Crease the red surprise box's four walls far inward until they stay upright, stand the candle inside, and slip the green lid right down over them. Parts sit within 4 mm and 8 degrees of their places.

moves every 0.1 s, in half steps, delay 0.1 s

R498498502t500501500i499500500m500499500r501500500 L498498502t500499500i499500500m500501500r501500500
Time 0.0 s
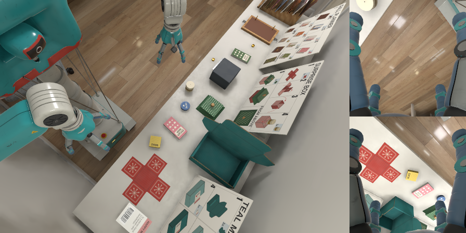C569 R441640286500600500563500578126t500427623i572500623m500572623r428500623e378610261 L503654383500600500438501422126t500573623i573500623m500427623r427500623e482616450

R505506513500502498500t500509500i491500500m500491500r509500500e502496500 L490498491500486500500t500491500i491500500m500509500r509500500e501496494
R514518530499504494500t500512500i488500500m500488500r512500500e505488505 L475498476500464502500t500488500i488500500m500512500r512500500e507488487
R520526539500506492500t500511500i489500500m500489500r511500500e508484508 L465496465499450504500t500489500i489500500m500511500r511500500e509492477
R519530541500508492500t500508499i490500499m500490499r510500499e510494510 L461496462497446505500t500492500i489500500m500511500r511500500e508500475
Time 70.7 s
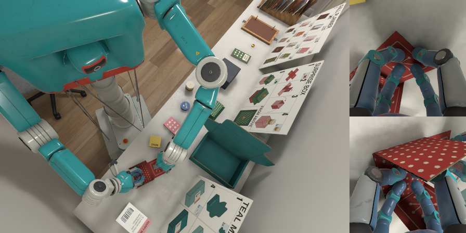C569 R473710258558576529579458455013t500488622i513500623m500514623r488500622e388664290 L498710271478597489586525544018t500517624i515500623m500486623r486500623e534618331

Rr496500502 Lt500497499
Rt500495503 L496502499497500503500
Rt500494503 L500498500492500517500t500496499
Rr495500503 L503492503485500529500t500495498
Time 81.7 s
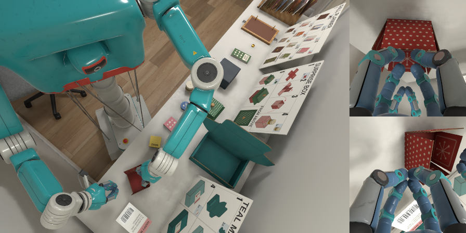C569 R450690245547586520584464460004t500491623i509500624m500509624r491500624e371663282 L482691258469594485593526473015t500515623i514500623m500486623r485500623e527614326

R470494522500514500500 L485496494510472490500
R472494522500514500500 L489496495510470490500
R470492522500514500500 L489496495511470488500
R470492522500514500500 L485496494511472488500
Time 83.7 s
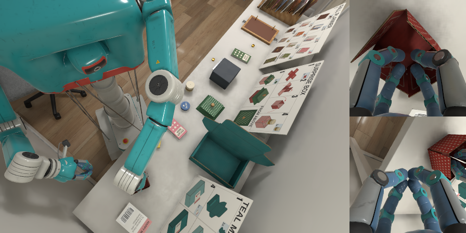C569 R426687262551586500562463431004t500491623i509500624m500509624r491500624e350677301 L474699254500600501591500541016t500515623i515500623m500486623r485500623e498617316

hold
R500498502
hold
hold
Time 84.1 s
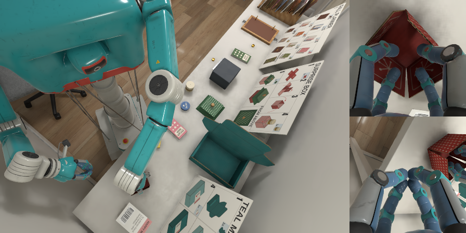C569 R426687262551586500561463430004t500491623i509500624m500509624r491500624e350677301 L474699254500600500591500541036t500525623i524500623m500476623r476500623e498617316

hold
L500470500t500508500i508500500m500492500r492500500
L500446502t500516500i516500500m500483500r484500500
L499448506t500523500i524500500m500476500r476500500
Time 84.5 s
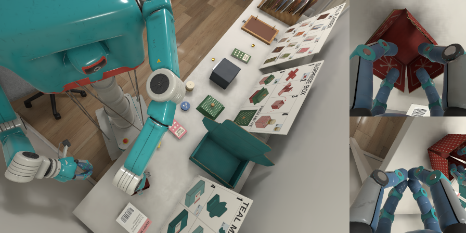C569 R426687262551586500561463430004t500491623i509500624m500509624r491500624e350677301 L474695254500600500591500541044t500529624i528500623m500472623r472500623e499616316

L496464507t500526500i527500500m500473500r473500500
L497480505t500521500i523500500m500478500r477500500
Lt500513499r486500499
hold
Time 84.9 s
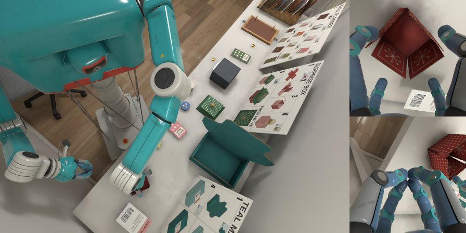C569 R426687262551586500561463430004t500491623i509500624m500509624r491500624e350677301 L473689255500600500591500541100t500558624i557500624m500444624r444500624e502609316

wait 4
L500496502
hold
hold
hold
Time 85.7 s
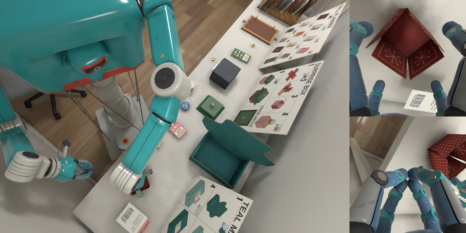C569 R426687262551586500561463430004t500491623i509500624m500509624r491500624e350677301 L473689255500600500591500541107t500561623i561500624m500440623r440500623e502609316

L496502499t500502500i502500500m500497500r497500500
L493510496
L492520498r498500500
L496528499
L500534500
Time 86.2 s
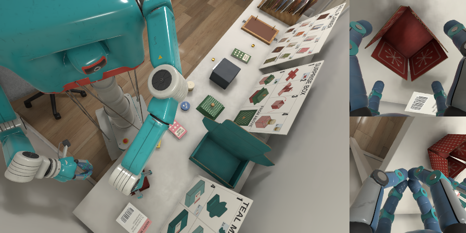C569 R426687262551586500561463430004t500491623i509500624m500509624r491500624e350677301 L472691254500600501591500541111t500563623i562500624m500438624r438500623e500612315

L500534502
L500520502
L500506502
hold
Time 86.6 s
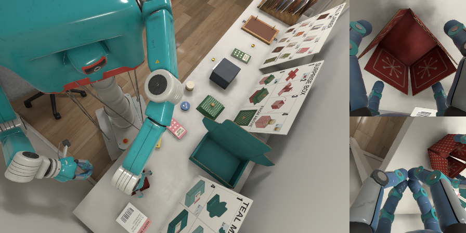C569 R426687262551586500561463430004t500491623i509500624m500509624r491500624e350677301 L472698254500600501591500541112t500563623i562500624m500438624r438500623e497617316

hold
Lt500494500i497500500m500503500r504500500
L500496500t500486500i489500500m500511500r512500500
Lr512500500
Li489500500m500511500r512500500
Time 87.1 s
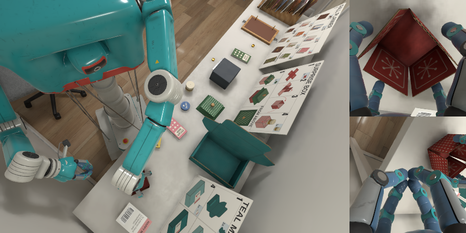C569 R426687262551586500561463430004t500491623i509500624m500509624r491500624e350677301 L472699254500600500591500541103t500557623i559500624m500441624r442500623e497617316

Lt500497500i496500500m500504500r505500500
Lt500498500i496500500m500504500r505500500
Lt500497500i496500500m500504500
Lt500494500i482500498m500518498r518500498
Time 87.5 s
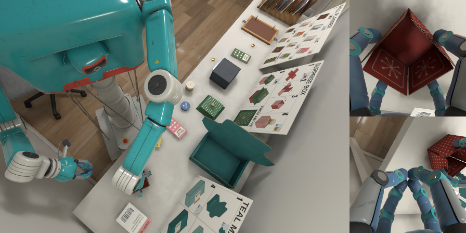C569 R426687262551586500561463430004t500491623i509500624m500509624r491500624e350677301 L472698254500600500591500541085t500549623i550500624m500450624r452500623e497617316

Lt500501500i498500500m500502500r501500500
Lt500495500i492500499m500508499r509500499
Lt500485498i484500497m500519497r517500497
Lt500484498i480500496m500521496r520500496
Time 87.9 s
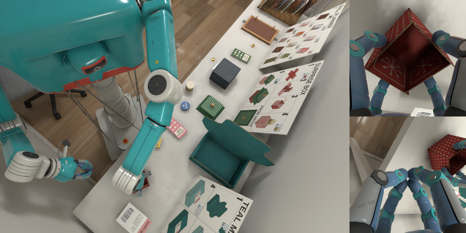C569 R426687262551586500561463430004t500491623i509500624m500509624r491500624e350677301 L472698254500600500591500541078t500547623i543500623m500455623r459500623e497617316

Lt500490499i490500498m500513498r509500498
Lt500494499i496500499m500509499r498500500
Lt500497500i499500500m500506500r490500502
L500496500t500498500i501500500m501503500r488500502
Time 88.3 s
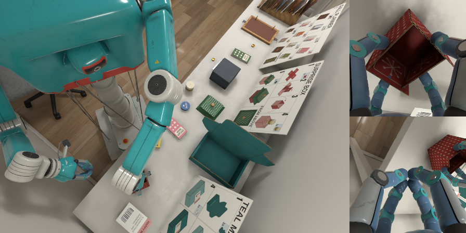C569 R426687262551586500561463430004t500491623i509500624m500509624r491500624e350677301 L472698254500600500591500541076t500546623i539500623m500457623r468500622e497617316

Lt500499500i503501500m501501500r495500501
L500498500t500499500i504501500m501500500r498500500
Lt500501500i504501500m500499500r499500499
Lr498500500
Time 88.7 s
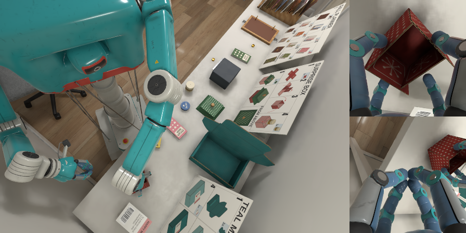C569 R426687262551586500561463430004t500491623i509500624m500509624r491500624e350677301 L473698254500600500591500541078t500547623i542500623m500455623r459500623e497617316

Lt500497500i499500500m500503500r501500500
Lt500497500
Lr501500500
Lm500502500
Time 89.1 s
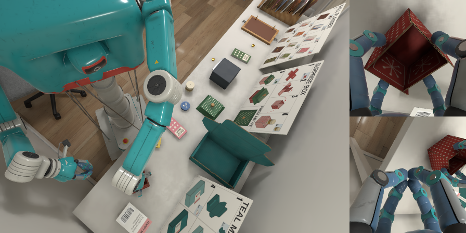C569 R426687262551586500561463430004t500491623i509500624m500509624r491500624e350677301 L473699254500600501591500541078t500546623i543500623m500455623r459500623e497618316

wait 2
Lt500499500m500501500
Lt500501500m500501500
Lt500502500i502500500m500498500r498500500
Lt500503500i503500500m500497500r497500500
Lt500504500i505500500m500495500r495500500
Lt500507500i510500500m500493500r488500500
Lt500504500
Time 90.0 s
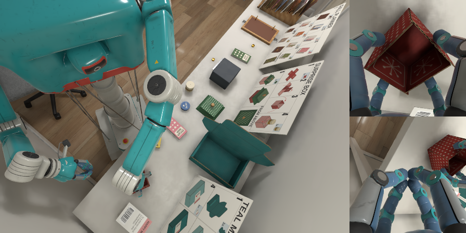C569 R426687262551586500561463430004t500491623i509500624m500509624r491500624e350677301 L473699254500600500591500541084t500549623i545500623m500452624r457500623e497618316

hold
hold
hold
L500486502
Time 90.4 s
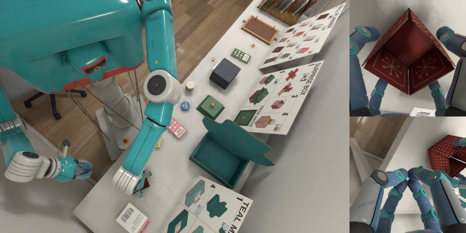C569 R426687262551586500561463430004t500491623i509500624m500509624r491500624e350677301 L473699254500600500591500541093t500553623i553500623m500447624r447500623e497618316

L500466502
L500450500
L500446502
L500458502
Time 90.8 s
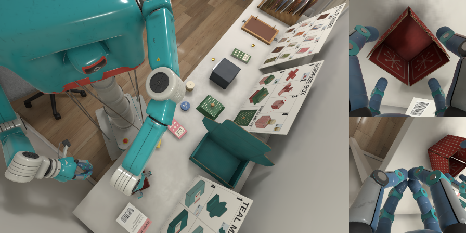C569 R426687262551586500561463430004t500491623i509500624m500509624r491500624e350677301 L473693253500600500591500541093t500553623i554500623m500447624r446500623e499613315

hold
L500494502
hold
hold
L520496531500506500500t500492500i494500500m500507500r508500500
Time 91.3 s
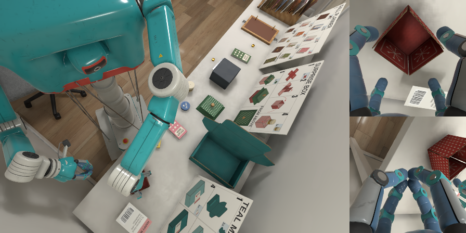C569 R426687262551586500561463430004t500491623i509500624m500509624r491500624e350677301 L473687254500600500591500541093t500553623i554500623m500447624r446500623e500609315

L541492565500512500500m500509500r510500500
L553490582500516500500t500494500m500504500r505500500
L554490588500518500500t500499500i495500500m500504500r505500500
L553494592500518500500i495500500m500503500
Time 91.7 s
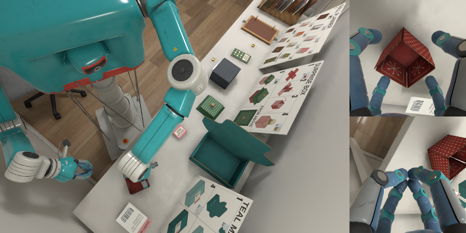C569 R426687262551586500561463430004t500491623i509500624m500509624r491500624e350677301 L481686267500600500595500532080t500546623i548500623m500453624r454500623e520600322

L553498592502518500500
L553502592502518500500i499500500m500500499r501500500
L551502592502518500500t500495499i493500499m500507499r508500499
L549504593502518500500t500497500i499500500m500501500r501500500
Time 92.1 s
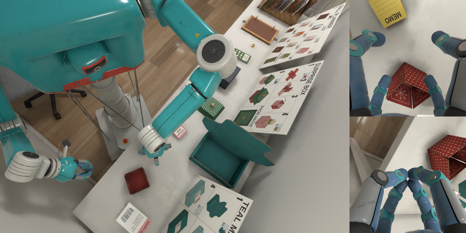C569 R426687262551586500561463430004t500491623i509500624m500509624r491500624e350677301 L492686285500600500598500521078t500547623i544500623m500456623r456500623e533595330

L549508593502518500500t500495499i493500499m500507499r506500499
L550508594500518500500t500500501i502500500m500498500r496500500
L549506593500518498500t500501500r497500500
L549506593502518498500i504500501
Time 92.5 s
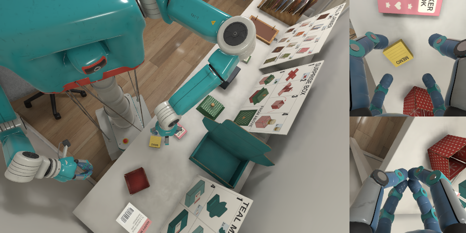C569 R426687262551586500561463430004t500491623i509500624m500509624r491500624e350677301 L502688305500600500600500507069t500542623i540500622m500460623r460500623e546591343

L549504593502518500500e542490569
L549502593500518500500e538486574
L549502593500518500500
L546500595502518500500
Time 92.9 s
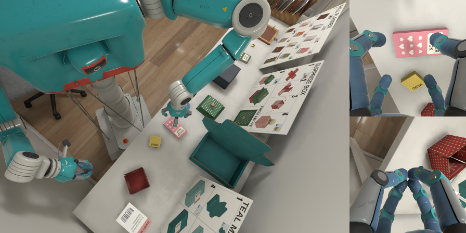C569 R426687262551586500561463430004t500491623i509500624m500509624r491500624e350677301 L513689326500600500600500493074t500544623i544500623m500457623r457500623e556589359

L546500595502518500500
L547500593500518500500e528510621
L547500593500518500500e520514636
L548500595500518500500e504506636
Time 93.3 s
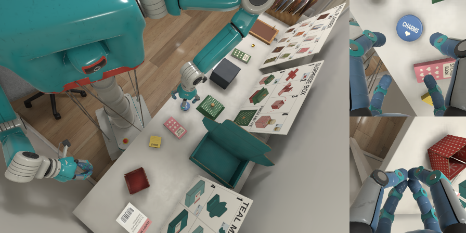C569 R426687262551586500561463430004t500491623i509500624m500509624r491500624e350677301 L525690349500600500597500478074t500544623i544500623m500457623r457500623e564589390

L545504592500516500500e490500625
L536512578500514500500e485502595
L529520560500512500500
L517514533
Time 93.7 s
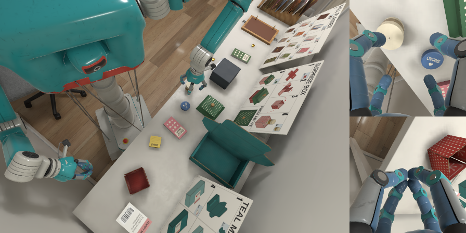C569 R426687262551586500561463430004t500491623i509500624m500509624r491500624e350677301 L533692366500600500595500467074t500544623i544500623m500457623r457500623e562589410

L506504510
hold
hold
L490514506t500496500i496500500m500504500r504500500
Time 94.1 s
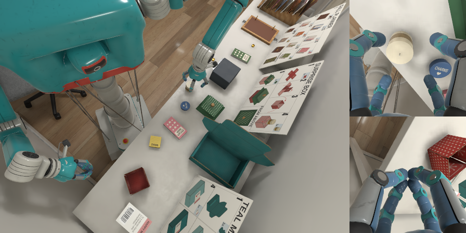C569 R426687262551586500561463430004t500491623i509500624m500509624r491500624e350677301 L535694370500600500594500465074t500544623i544500623m500457623r457500623e561589413

L483530512t500488500i488500500m500512500r512500500
L485532511t500488500i488500500r512500500
L492530506t500488500i488500500m500512500r512500500
L498524502t500494500i493500500m500506500r506500500
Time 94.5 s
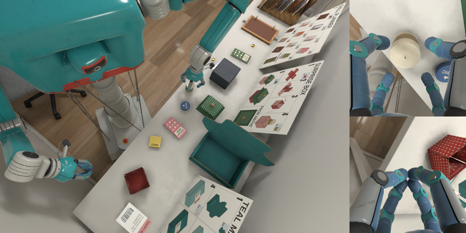C569 R426687262551586500561463430004t500491623i509500624m500509624r491500624e350677301 L533699371500600500594500465056t500535623i536500623m500465623r465500623e563592409

L500518500t500492498i488500497m500512497r512500497
L500510502t500497500i497500500m500502500r503500500
L500502502500502500500t500498500i497500500m500502500r502500500
Lt500489496i483500494m500515494r515500494
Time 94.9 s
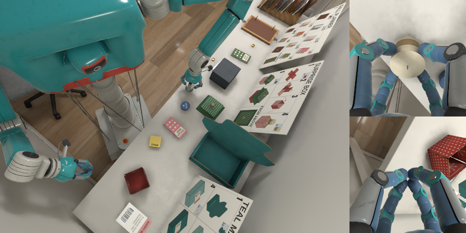C569 R426687262551586500561463430004t500491623i509500624m500509624r491500624e350677301 L532704372500600500594500465041t500528623i528500623m500473622r473500623e564595406

L500498500t500478490i469500484m500530485r530500484
Lt500474486i464500477m500535478r536500478
Lt500476488i466500480m500533481r533500481
Lt500478488i468500481m500531482r531500482
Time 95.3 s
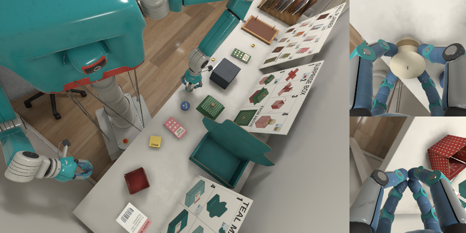C569 R426687262551586500561463430004t500491623i509500624m500509624r491500624e350677301 L532704372500600500593500464037t500525622i526500622m500475622r475500622e564595406

Lt500479490i469500483m500530484r530500484
Lt500480490i470500483m500529484r529500484
L500494500
L498476498
L499456487i471500484m500528485r529500485
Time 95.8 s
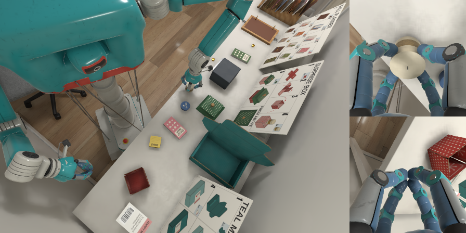C569 R426687262551586500561463430004t500491623i509500624m500509624r491500624e350677301 L532703371500600500593500464037t500525622i526500622m500475622r475500622e564595406

L495452460
L491460430
L487474411
L483484404
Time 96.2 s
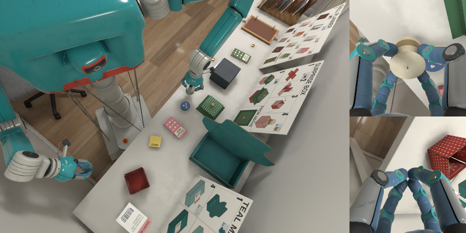C569 R426687262551586500561463430004t500491623i509500624m500509624r491500624e350677301 L531694360500600500593500464037t500525622i526500622m500475622r475500622e564592404

L473488404r528500485
L464486406
L455484410
L448484414e478506399
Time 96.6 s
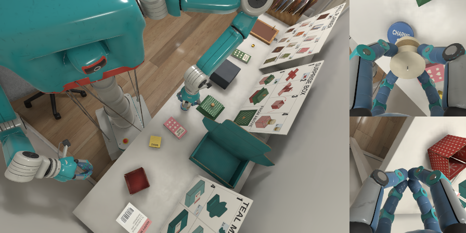C569 R426687262551586500561463430004t500491623i509500624m500509624r491500624e350677301 L525692339500600500593500464037t500525622i526500622m500475622r475500622e565595384

L442484419e470504399
L441482419
L440482421498502500500
L440482421
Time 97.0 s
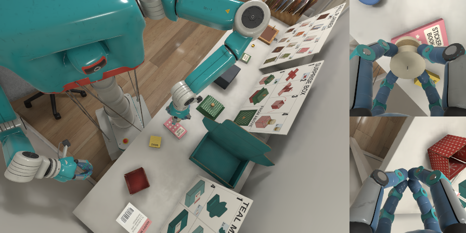C569 R426687262551586500561463430004t500491623i509500624m500509624r491500624e350677301 L512689320500600500593500464037t500525622i526500622m500475622r475500622e559596362

L441480419
L442482419e447502424
L445482418
L448482414
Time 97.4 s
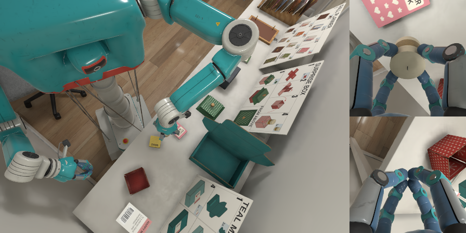C569 R426687262551586500561463430004t500491623i509500624m500509624r491500624e350677301 L500685302500600500593500463037t500525622i526500622m500475622r475500622e549597345

L450484413
L454484412
L457484408
L459484409
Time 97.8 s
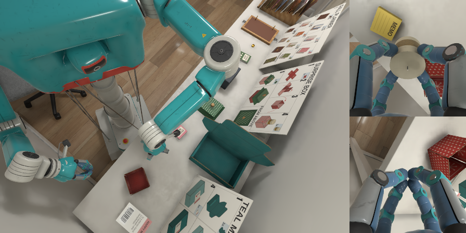C569 R426687262551586500561463430004t500491623i509500624m500509624r491500624e350677301 L489682282500600500593500463037t500525622i526500622m500475622r475500622e536599331

L461486409
L463490410
L468502423
L474512441498500498500
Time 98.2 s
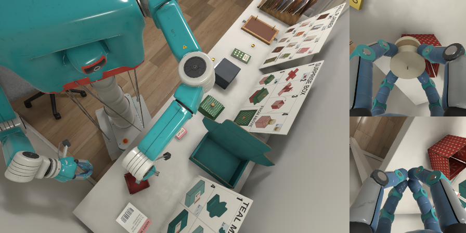C569 R426687262551586500561463430004t500491623i509500624m500509624r491500624e350677301 L481681262499600501593501463037t500525622i526500622m500475622r475500622e519604321

L487510468
L496500491498500500500
hold
hold
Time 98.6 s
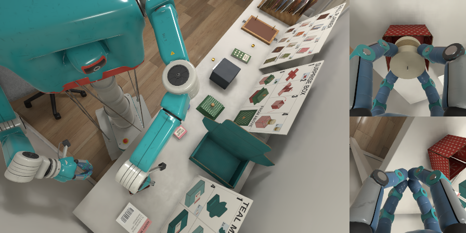C569 R426687262551586500561463430004t500491623i509500624m500509624r491500624e350677301 L479683256500600500593500463037t500525622i526500622m500475622r475500622e509608317

L482516490502500500500
L464534479504498501500
L466546486
L482548496
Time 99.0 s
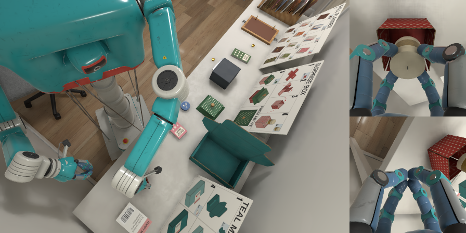C569 R426687262551586500561463430004t500491623i509500624m500509624r491500624e350677301 L474688253499600502593502464037t500525622i526500622m500475622r475500622e502613316

L496546499
L500540500
L498534502
L497530503
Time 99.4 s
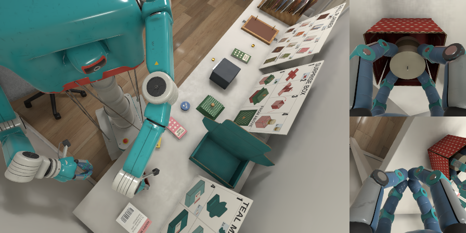C569 R426687262551586500561463430004t500491623i509500624m500509624r491500624e350677301 L473699253499600502593501464037t500525622i526500622m500475622r475500622e495620316

L500522502
L500516502
hold
hold
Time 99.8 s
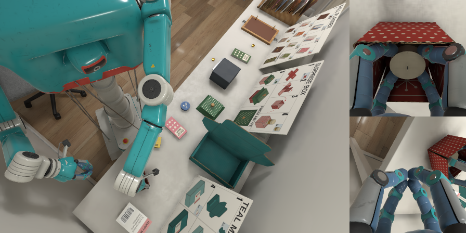C569 R426687262551586500561463430004t500491623i509500624m500509624r491500624e350677301 L473704253499600502593501464037t500525622i526500622m500475622r475500622e491625317

hold
Lt500490496i484500494m500515494r515500494
Lt500501500i499500500m500501500r501500500
Lt500501500i501500500m500499500r499500500
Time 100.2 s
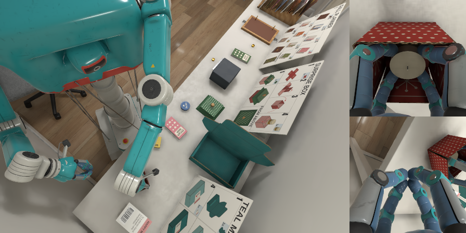C569 R426687262551586500561463430004t500491623i509500624m500509624r491500624e350677301 L473704253499600502593501464039t500526622i526500623m500474622r474500622e491625317

L500494500t500502500i502500500m500498500r498500500
L500486500t500502500i502500500m500498500r498500500
L500474502
L500452502
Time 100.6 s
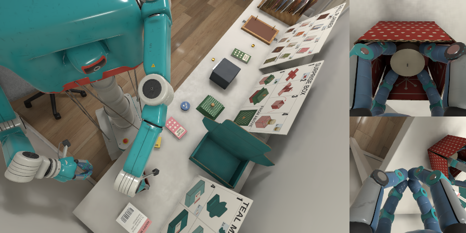C569 R426687262551586500561463430004t500491623i509500624m500509624r491500624e350677301 L473701253500600502593501464044t500529622i529500623m500471622r471500622e493623317

L500436502t500501500i502500500m500499500r499500500
L503434505t500501500m500498500r498500500
L507444514t500502501i502500500
L516454537m500498501r498500501
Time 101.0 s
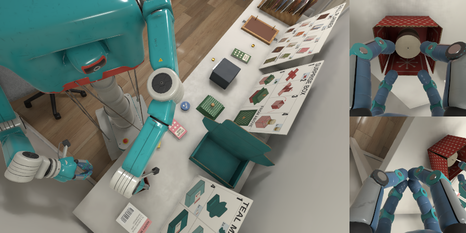C569 R426687262551586500561463430004t500491623i509500624m500509624r491500624e350677301 L473690253500600502593501464046t500530623i530500623m500470622r470500623e499616316

L527460562
L539470581
L543480592
L543486598
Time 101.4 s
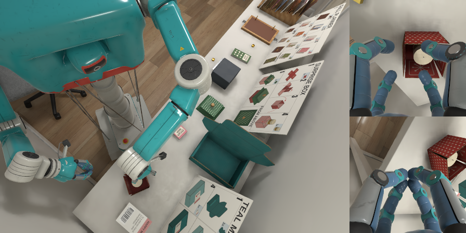C569 R426687262551586500561463430004t500491623i509500624m500509624r491500624e350677301 L481682270500600501593501464050t500531623i531500623m500468623r469500623e522603322

L546490597
L548492595
L548492595
L550494595e564470562
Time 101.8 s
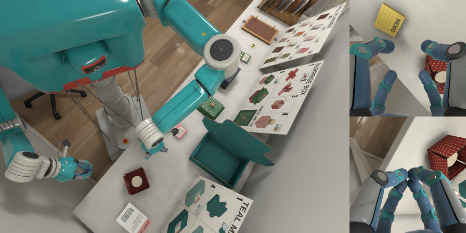C569 R426687262551586500561463430004t500491623i509500624m500509624r491500624e350677301 L490680288500600501593501464050t500531623i531500623m500468623r469500623e536598331

L550494594e559476565
L553494590e559482573
L556498589e554486576
L561500586e549486581
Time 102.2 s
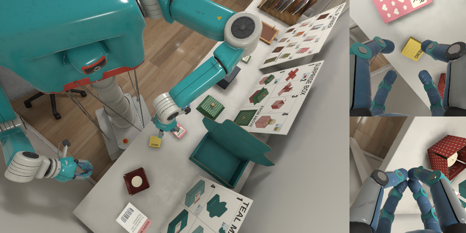C569 R426687262551586500561463430004t500491623i509500624m500509624r491500624e350677301 L502680308500600501593501464050t500531623i531500623m500468623r469500623e549593346

L568500581500500500500
L573502574
L579504569
L585506560
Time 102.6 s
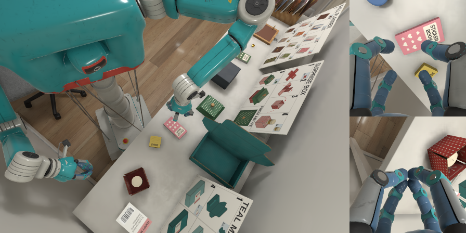C569 R426687262551586500561463430004t500491623i509500624m500509624r491500624e350677301 L517680326499600501593501464050t500531623i531500623m500468623r469500623e560591367

L591510551
L595512542e510492582
L596512538e503490568
L597512532498500500500
